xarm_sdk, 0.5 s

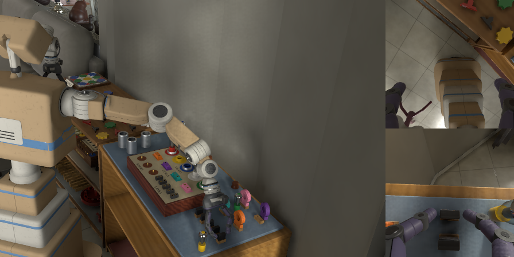R -129 -871 53, -40 -37 -84, -68 74 0, 38, tips 0 -28 146, 0 27 147. L 404 69 255, 0 0 -100, 0 -100 0, 126, tips 0 75 146, 0 -74 147. Base. Camera -1322 -980 1079, 87 18 -46, 23 -97 6
right.set_servo_cartesian([-128.9, -870.8, 52.7, -179.7, -32.7, -137.5])
right.set_gripper_position(257)
right.move_thumb(0.0, -27.6, 146.0)
right.move_index(0.0, 27.1, 146.7)
left.set_servo_cartesian([403.6, 69.3, 254.6, -179.9, 0.1, 0.0])
left.set_gripper_position(850)
left.move_thumb(0.0, 74.6, 146.0)
left.move_index(0.0, -74.0, 146.6)
base.move(0.0, 0.0, 0.0)

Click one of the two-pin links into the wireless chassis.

right.set_servo_cartesian([-129.2, -870.8, 47.4, -179.7, -32.8, -137.6])
right.set_gripper_position(79)
right.move_thumb(0.0, -17.5, 145.1)
right.move_index(0.0, 15.7, 145.3)
left.set_servo_cartesian([403.8, 69.5, 254.5, -179.8, 0.1, 0.0])
base.move(0.1, 0.2, 0.0)
